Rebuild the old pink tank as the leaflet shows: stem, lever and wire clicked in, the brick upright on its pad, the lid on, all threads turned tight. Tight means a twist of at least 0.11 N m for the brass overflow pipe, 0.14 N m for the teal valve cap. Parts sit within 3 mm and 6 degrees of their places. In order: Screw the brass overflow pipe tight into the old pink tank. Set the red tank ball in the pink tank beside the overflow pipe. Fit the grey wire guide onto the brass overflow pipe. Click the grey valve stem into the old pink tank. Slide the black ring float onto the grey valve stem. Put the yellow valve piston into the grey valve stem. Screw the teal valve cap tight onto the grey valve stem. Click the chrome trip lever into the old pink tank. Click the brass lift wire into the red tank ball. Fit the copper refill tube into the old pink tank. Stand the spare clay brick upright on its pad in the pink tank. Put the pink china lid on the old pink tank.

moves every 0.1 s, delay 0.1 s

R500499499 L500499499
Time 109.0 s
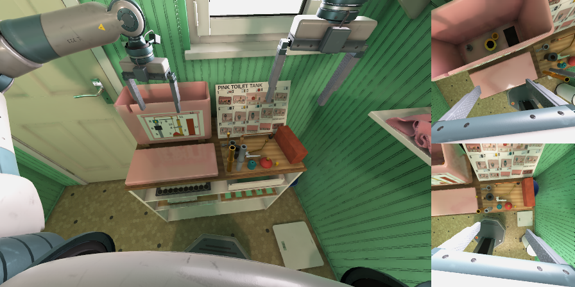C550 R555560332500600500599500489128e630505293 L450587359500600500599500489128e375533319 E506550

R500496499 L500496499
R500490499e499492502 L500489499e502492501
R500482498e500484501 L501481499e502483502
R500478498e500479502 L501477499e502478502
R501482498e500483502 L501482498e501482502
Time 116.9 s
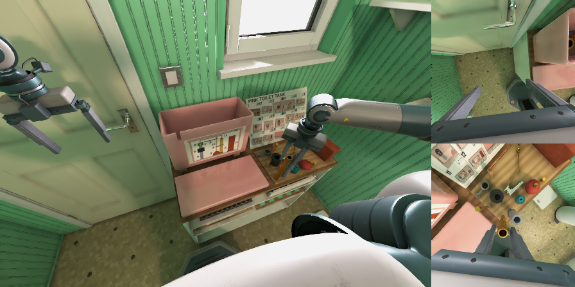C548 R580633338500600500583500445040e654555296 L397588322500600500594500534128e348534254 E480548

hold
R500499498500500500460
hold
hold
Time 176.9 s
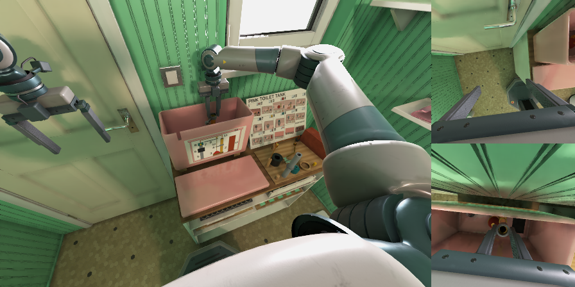C548 R499617395500600501595500530036e575544356 L398588322500600500594500534128e348534254 E480548

R501530499
R501530499
R501529498e497514501
R501523498
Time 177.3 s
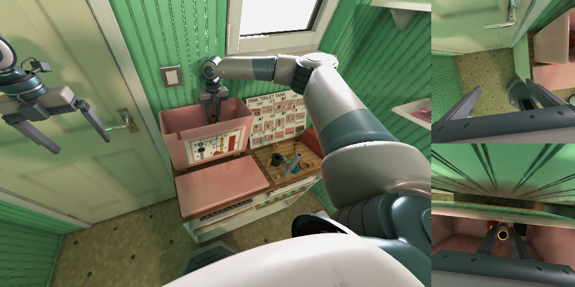C548 R499627395500600501595500530036e575550357 L398588322500600500594500534128e348534254 E480548

R501517499
R501511499
R501508499
hold
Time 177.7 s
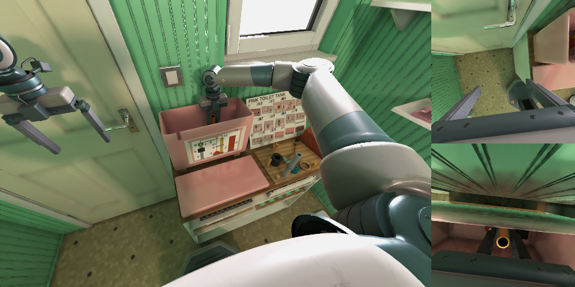C548 R499633395500600501595500530036e574552357 L398588322500600500594500534128e348534254 E480548

R500502499
hold
hold
R501500499500500500512
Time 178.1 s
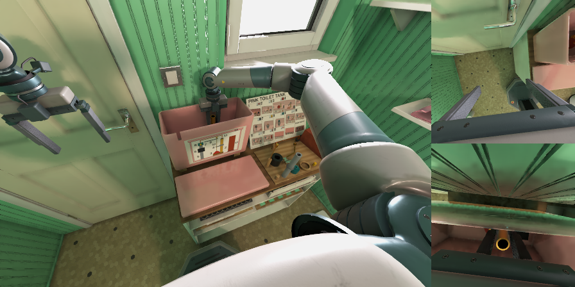C548 R499634395500600501595500530036e574552357 L398588322500600500594500534128e348534254 E480548

hold
hold
hold
R501493499
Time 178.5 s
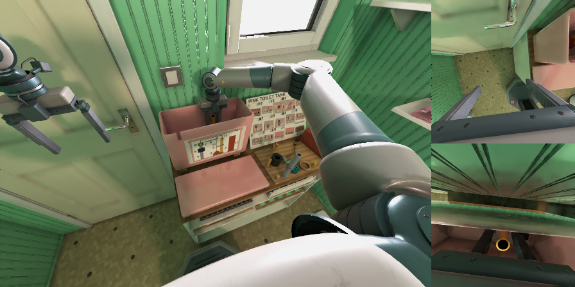C548 R499635395500600501595500530048e574552357 L398589322500600500594500534128e348534254 E480548

R500482499
R500466499
R500450499
R501437499
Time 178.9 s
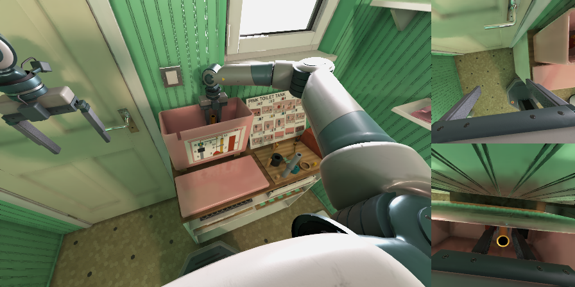C548 R499628395500600501595500530048e575548356 L398588322500600500594500534128e348534254 E480548

R501429499
R501430499e496465496
R501437498e494468496
R508451494e502474495
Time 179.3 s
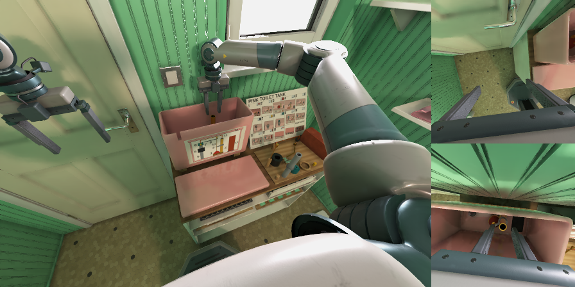C548 R499605395499600501595500530048e575536355 L398588322500600500594500534128e348534254 E480548

R518464488
R534478481500501500494
R549490472
R560502466
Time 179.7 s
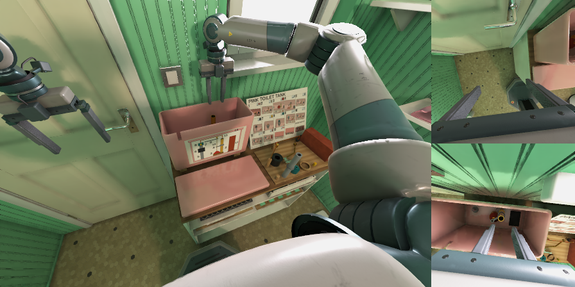C548 R506593391500600501596500529042e586531352 L398589322500600500594500534128e348534254 E480548

R565509463499501500500
R566515461
R565518461e564515470
R565519461e562515466
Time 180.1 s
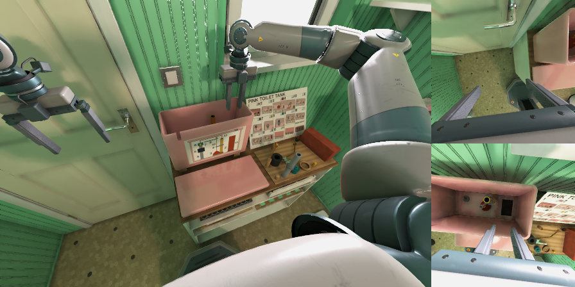C548 R527596379499600501596500528042e609535343 L397588322500600500594500534128e348534254 E480548

R565519461e560516462
R566519461e558519458
R566520461e557520453
R566520461499501499500
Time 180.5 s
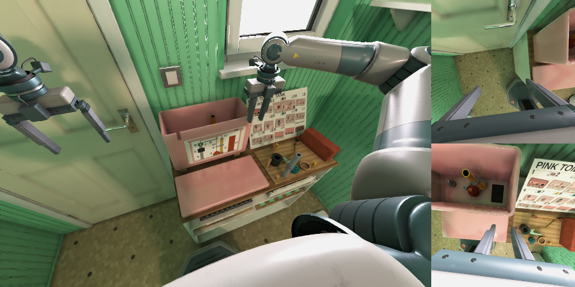C548 R550603366499600501596500528042e630541328 L397589322500600500594500534128e348534254 E480548

R565520461
R564521461
R564523462
R560525464
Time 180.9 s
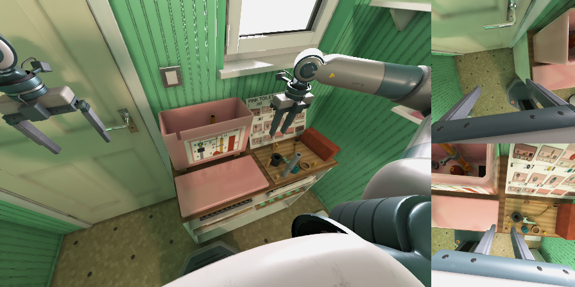C548 R572610353500600501596500527042e648549307 L397588322500600500594500534128e348534254 E480548

R553526468
R540525475499501500500
R526522484
R513517491
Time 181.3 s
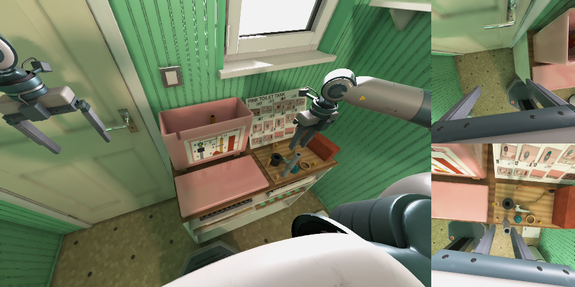C548 R589619343499600500596501527042e657555289 L397588322500600500594500534128e347534255 E480548

R505509496500500499500
hold
hold
hold
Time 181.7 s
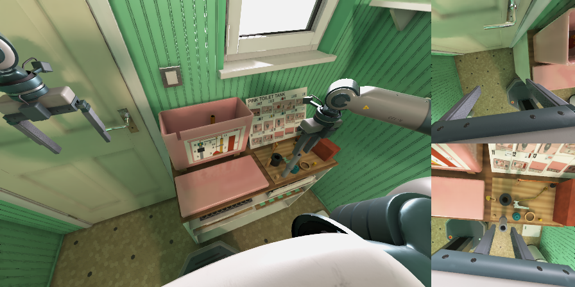C548 R592623342500600500596500527042e657556287 L397589322500600500594500534128e348534254 E480548

hold
hold
R499499499
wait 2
R499506498
R498514499
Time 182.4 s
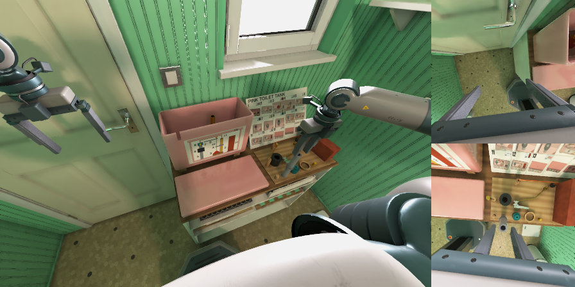C548 R591623342500600500596500527042e657556287 L397588322500600500594500534128e348534255 E480548

R498520499
R499522499
R500520499
R500518498
